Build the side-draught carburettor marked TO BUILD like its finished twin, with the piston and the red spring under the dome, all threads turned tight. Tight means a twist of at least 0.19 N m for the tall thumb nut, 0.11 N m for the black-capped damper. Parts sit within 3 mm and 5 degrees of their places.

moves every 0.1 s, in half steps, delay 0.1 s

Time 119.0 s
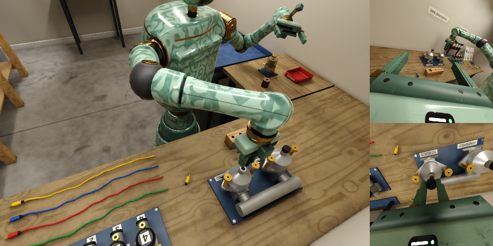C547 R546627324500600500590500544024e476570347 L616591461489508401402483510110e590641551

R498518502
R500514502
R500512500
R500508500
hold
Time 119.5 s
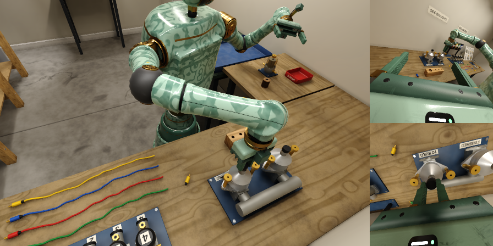C547 R546631324500600500590500544024e476572346 L617591461489508401402483510110e591641551

hold
hold
hold
R498502500500508500500
R498506500500518500500
R500508500500534500500
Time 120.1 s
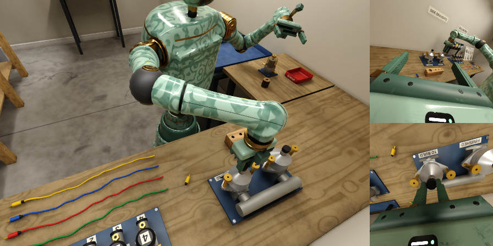C547 R546632324500600500592500538024e476572346 L617591461489508401402483510110e590641551

R498504500502554502500
R496502500502582500500
R496502498502606500500
R496502498502618502500
R496502498502620502500
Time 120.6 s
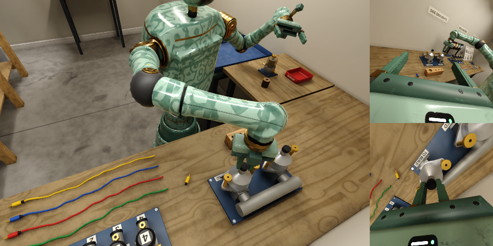C547 R546632324500600500592500462025e476574345 L617591461489508401402483510110e590641551

R496502500502622502500
R496502500502622502500
R496502500504620502500
R496502500504620502500
R496502500504622502500
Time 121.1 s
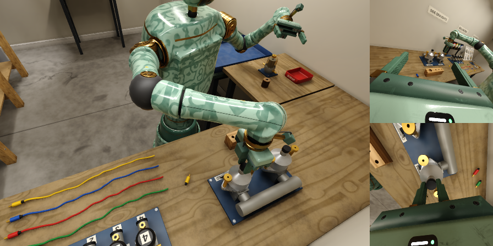C547 R546632324501600499507499400025e475576345 L617591461489508401402483510110e590641551

R496500500504622502500
R496500500504622502500
R496500500504620502500
R496500498504622502500
R496500498504622502500
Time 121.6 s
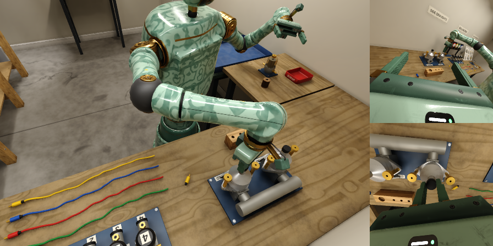C547 R546632325500600500413500450025e476578344 L617591461489508401402483510110e591641551

R496500498502622500500
R496500498502622500500
R496500498502620502500
R496500498502620502500
R496500498502622502500
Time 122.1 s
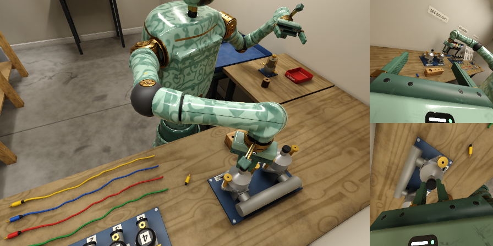C547 R546633325500600499417501556025e475581344 L617591461489508401402483510110e591641551

R496500498504622502500
R496500496504620502500
R496500496502622502500
R496500496502622502500
R494500496502612502510
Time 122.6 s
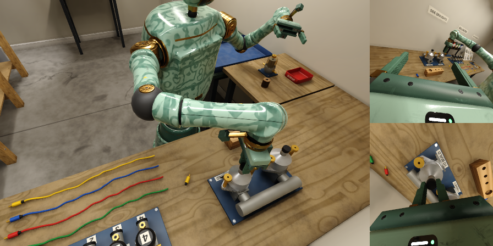C547 R546633325500600499513501599025e476585343 L617591461489508401402483510110e591641551

R494498496502570502500
R496496500502516500500
R500496502500452500500
R500496502500404500500
R500498502500384500500
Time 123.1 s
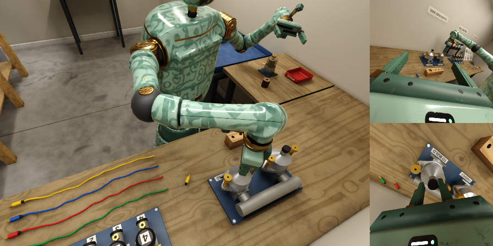C547 R546632324500600500508500600035e476584343 L617591461489508401402483510110e591641551

R500500502498380498500
R500500500498378498500
R498500500498378498500
R500498502498378498500
R500498502498380498500
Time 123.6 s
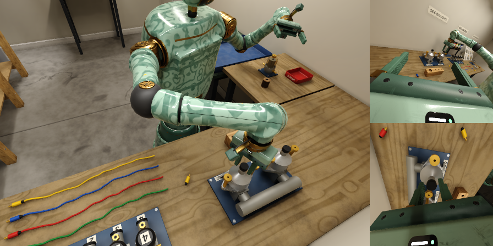C547 R546632324500600500414500551035e475581344 L617591461489508401402483510110e590641551

R500498500498380500500
R500500500498380500500
R500500500498378498500
R498498500498380498500
R498498502498380498500
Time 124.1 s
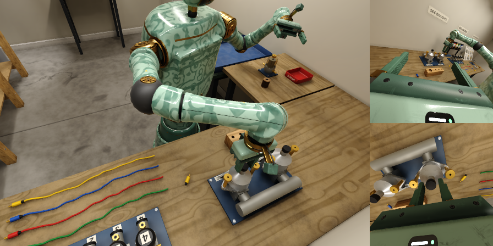C547 R546632324500600500416500445035e476578344 L617591461489508401402483510110e590641551

R500498502498380498500
R500500500498380498500
R500500500498380498500
R498500502498380500500
R500498500498378498500
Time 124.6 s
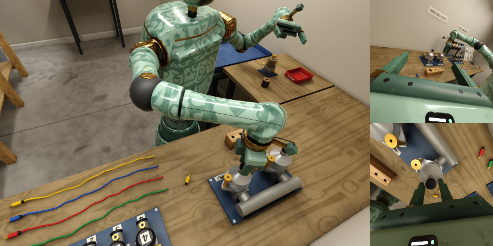C547 R546632324500600500512500401035e476576345 L616591461489508401402483510110e590641551

R500498500500378498500
R500498502498380500500
R498500502498380498500
R500500500498388498489
R500498500500430500500
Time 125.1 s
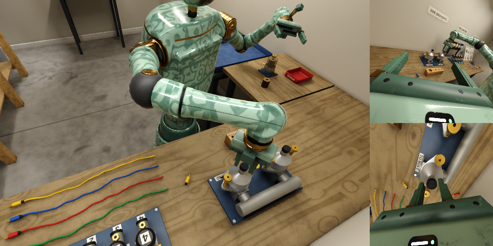C547 R546632324500600500594500466025e476574345 L617591461489508401402483510110e590641551

R498498502500484500500
R498498502500548500500
R498498502502596502500
R498498502502618502500
R498498500502622502500
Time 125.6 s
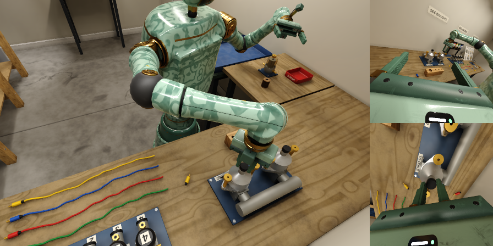C547 R546632324500600500568500427025e476574345 L617591461489508401402483510110e591641551

R498498500502620502500
R498498500502620502500
R498498500502622500500
R498498498500622500500
R498498498502620502500
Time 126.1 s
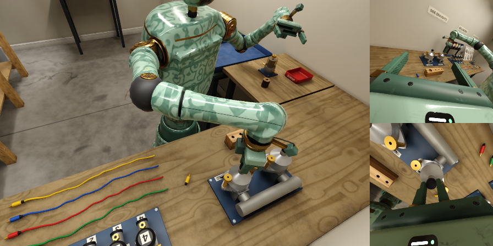C547 R546632325500600500463500407025e475577344 L617591461489508401402483510110e591641551

R498498498502620502500
R498498498502622502500
R498498496502622502500
R498498496500620502500
R496498496500620502500
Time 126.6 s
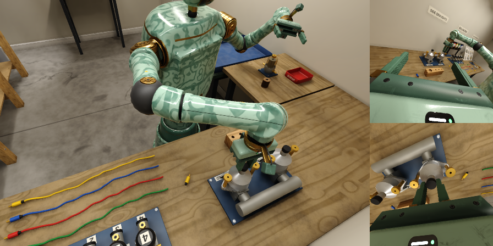C547 R546632325500600500400500491025e476579344 L617591461489508401402483510110e590641551

R496498496500622502500
R496498496502622502500
R496498496502622502500
R494500496500622502500
R494500496500620502500
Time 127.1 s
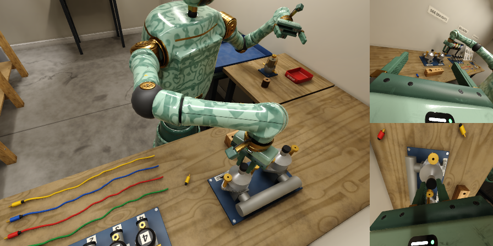C547 R546632325500600500449500586025e476583343 L617591461489508401402483510110e591641551

R496500498502620502500
R496500498502620502500
R496498496502612502500
R496498496500572502500
R496498496500528500500
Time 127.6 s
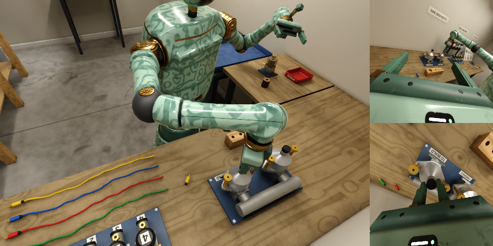C547 R546632325500600500542500591025e476586343 L617591461489508401402483510110e591641551

hold
hold
R498500500500500500500
hold
hold
hold
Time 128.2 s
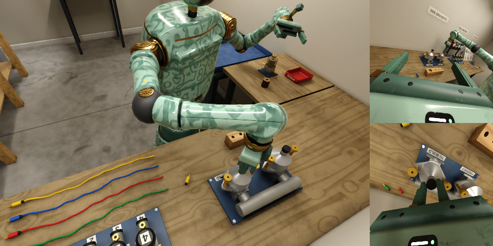C547 R546632325501600501545499589025e476586343 L617591461489508401402483510110e591641551

R498500500500500500500
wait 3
R498500500500490500509
R498498498498448500500
R496498496496404500500
R498498500498384500500
R498498502498380500500
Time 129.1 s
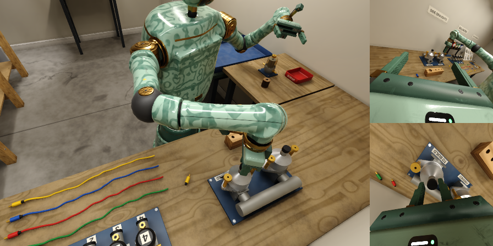C547 R546632324500600500499500600034e475584343 L616591461489508401402483510110e591641551

R500498500498380498500
R500500500498378498500
R500500500498378498500
R500498502498380498500
R500498502498380498500
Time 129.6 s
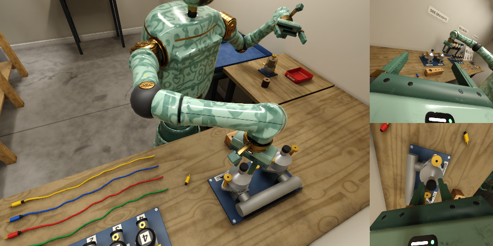C547 R546633324500600500410500543034e475581344 L617591461489508401402483510110e590641551

R500498502498380498500
R500500500498380498500
R498500500498378500500
R500498500498378498500
R500498500498380498500
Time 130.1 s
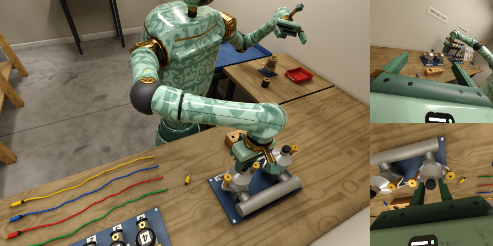C547 R546632324500600500422500437034e476578344 L617591461489508401402483510110e590641551

R498500500498380498500
R498498500498380498500
R500498502498380498500
R500500502498380498500
R500500500498380498500
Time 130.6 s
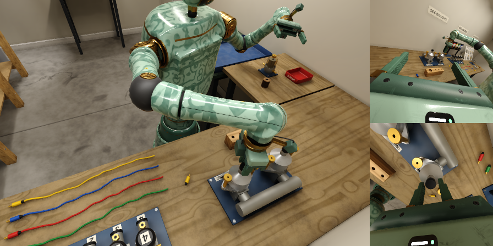C547 R546632324500600500522500402034e476576345 L616591461489508401402483510110e590641551

R498498500498380500500
R500498500498380500500
R500500502498388498489
R500500502500430498500
R498498500500484500500
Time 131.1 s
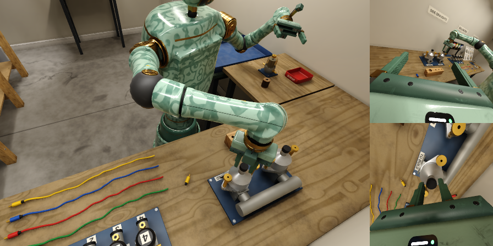C547 R546632324500600500595499470025e476574345 L617591461489508401402483510110e590641551

R498498500500548502500
R498498500502596502500
R498498500502618502500
R498498500502622502500
R498498500502622502500
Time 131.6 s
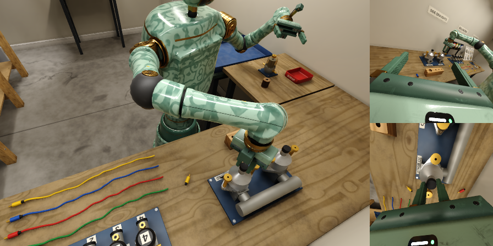C547 R546632324500600500558500418025e476575345 L617591461489508401402483510110e591641551

R498498500502620502500
R498498500500620502500
R498498498500622502500
R498498498502622500500
R498498498502620500500
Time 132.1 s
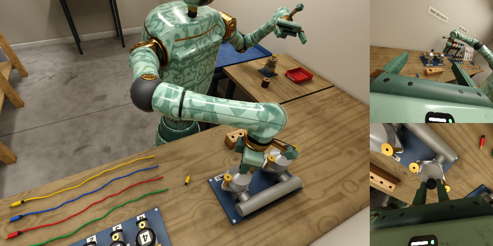C547 R546633325500600500452500412025e476578344 L617591461489508401402483510110e591641551

R498498498502620502500
R496498498502622502500
R496498496500622502500
R496498496500620502500
R496500496502620502500
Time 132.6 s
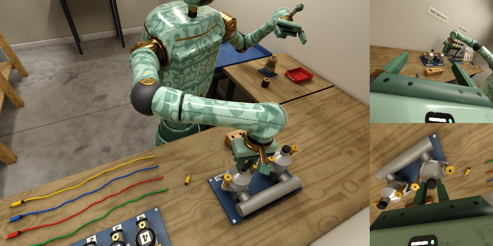C547 R546633325500600500400500505025e476580344 L617591461489508401402483510110e590641551

R496500496502620502500
R496500496502622502500
R496500496500622502500
R494498498500622502500
R496498498502622502500
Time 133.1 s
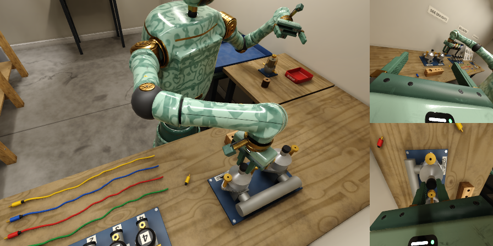C547 R546633325500600500460500592025e475584343 L617591461489508401402483510110e591641551

R496498498502622502500
R496498496502612502509
R496498496500568502500
R496500498500516500500
R498500502500454500500
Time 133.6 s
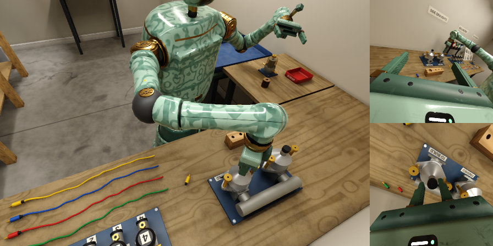C547 R546633324500600500544500590034e475586343 L616591461488508401402483510110e591641551

R500500502500406500500
R500498502498386498500
R500498502498382498500
R500500502498382498500
R500500500498382498500
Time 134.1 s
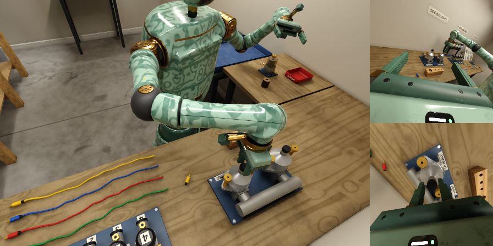C547 R546633324500600500458500591034e475583343 L616591461489508401402483510110e590641551

R500500500498382500500
R498498500498382500500
R500498502498382498500
R500498502498382498500
R500498500498382498500
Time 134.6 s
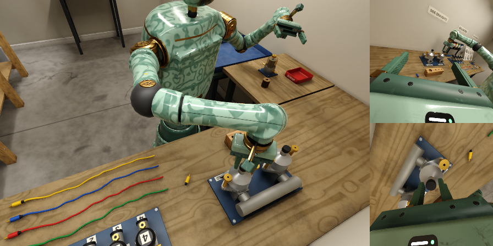C547 R546633324500600500400500504034e476580344 L617591461489508401402483510110e590641551

R498500500498384498500
R498500500498384498500
R500498500498382498500
R500498502498382498500
R500500502498382498500
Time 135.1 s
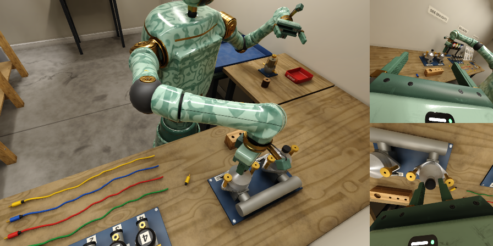C547 R546633324500600500450500413034e475577344 L616591461489508401402483510110e590641551

R498498500498382500500
R498498500498382500500
R500498500498382498500
R500500500498382498500
R500500502500382498500
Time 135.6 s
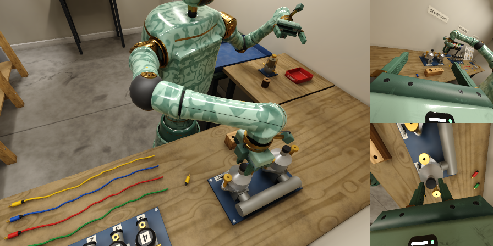C547 R546633324500600500554500416034e476575345 L617591461489508401402483510110e590641551

R500500502500382500500
R500498500498382498500
R500498500498384498500
R498498500498384498500
R500500502498390498500
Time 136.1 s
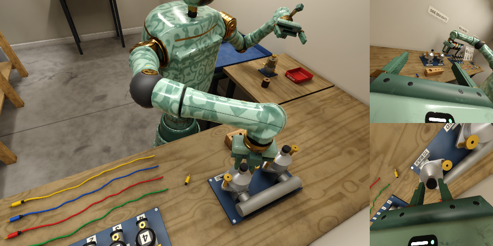C547 R546633324500600500600500508034e476573345 L616591461489508401402483510110e590641551

R500500500498430500500
R498500500500474500500
hold
hold
R500498502500550502489
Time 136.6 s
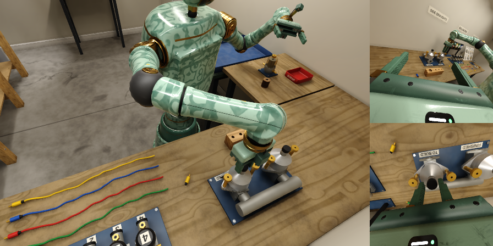C547 R546633324500600500587500549034e476573346 L616591461489508401402483510110e590641551

R500498502502600502500
R498498498502620502500
R498498498502620502500
R496498498500620502500
R496500498500620502500
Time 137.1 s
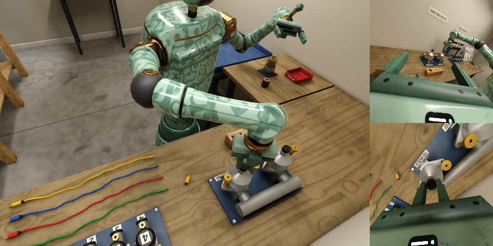C547 R546633325500600501592500461025e476575345 L617591461489508401402483510110e590641551

R496500498502620502500
R496500498502622502500
R496500498502620502500
R496500498502620502500
R496500498502622502500
